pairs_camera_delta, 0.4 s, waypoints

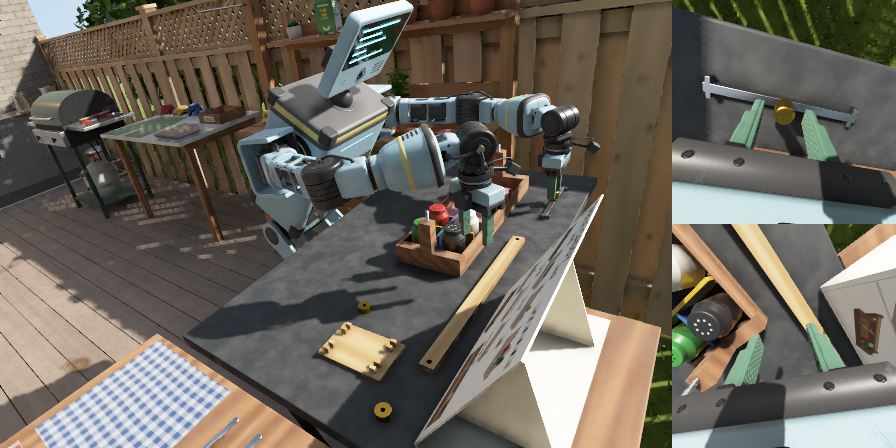R 305 22 910, 17 87 47, 47 34 -81, 52. L 629 -95 1205, 17 87 47, -61 46 -65, 46. Base. Camera 1425, -17 -87 -47

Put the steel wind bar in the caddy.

R: position x=+3 y=+71 z=-14 rotation rx=-3.7 ry=-19.5 rz=-10.3 grip=-3 | L: position x=+1 y=+7 z=+4 | base forward=+0 left=+0 turn_left=+0.0
